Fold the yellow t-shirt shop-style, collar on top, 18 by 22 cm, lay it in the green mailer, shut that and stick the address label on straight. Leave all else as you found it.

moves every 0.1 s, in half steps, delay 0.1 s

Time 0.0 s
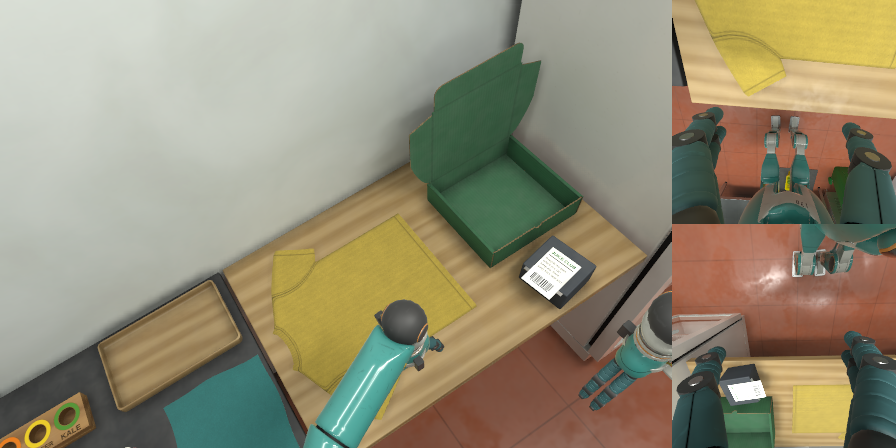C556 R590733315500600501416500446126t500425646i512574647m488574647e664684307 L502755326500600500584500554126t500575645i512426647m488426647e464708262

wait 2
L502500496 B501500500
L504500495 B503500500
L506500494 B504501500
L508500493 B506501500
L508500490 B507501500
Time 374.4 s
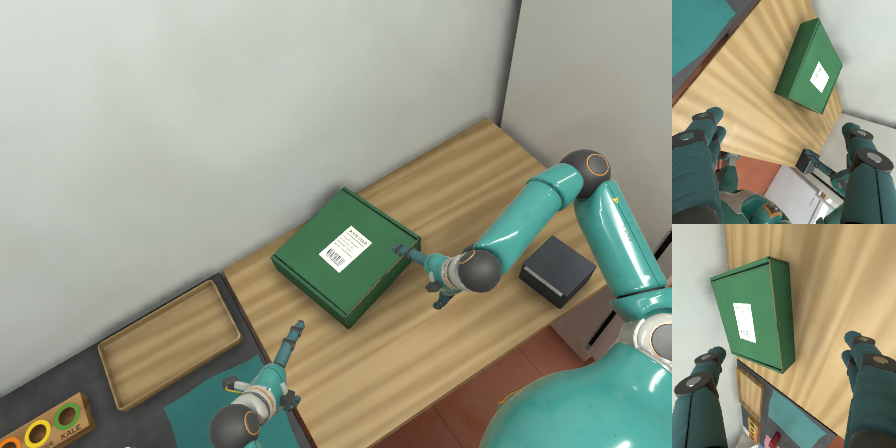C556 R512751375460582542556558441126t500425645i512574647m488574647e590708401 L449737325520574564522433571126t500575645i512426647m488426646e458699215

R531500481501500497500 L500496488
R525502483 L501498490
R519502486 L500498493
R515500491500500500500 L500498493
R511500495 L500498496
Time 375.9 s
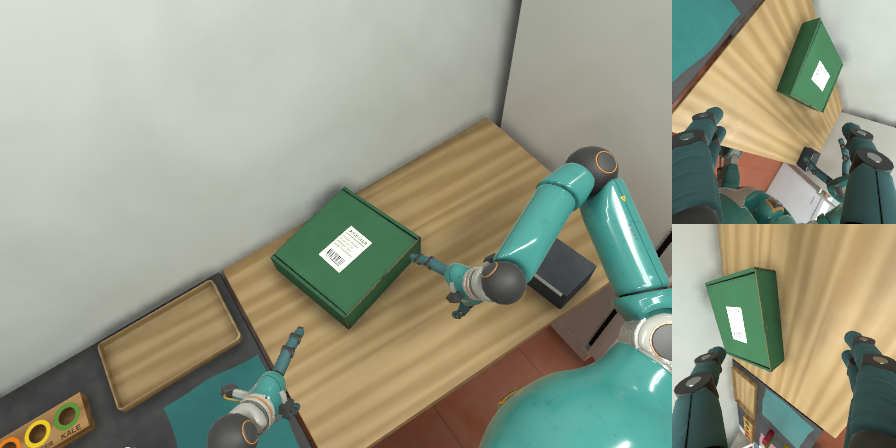C556 R519751370461582542557558441126t500425645i512574647m488574647e592707401 L449736322520574564522433571126t500575645i512426647m488426646e461698213

done
